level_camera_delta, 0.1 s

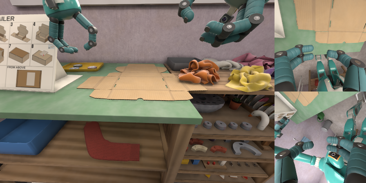R 103 -13 216, -78 58 -24, 59 53 -62, 30, tips 0 -24 130, 12 23 131, -12 23 131. L -174 43 337, 19 98 -1, 98 -19 -4, 30, tips 0 24 130, 12 -23 131, -12 -23 131. Base. Head 0 29. Camera 1041, 0 48 88, 100 0 0

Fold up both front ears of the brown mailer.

R517524513518486484499t500500500i500499500m500499500 L500502500500500500499t500500500i500500500m500500500 B500500500
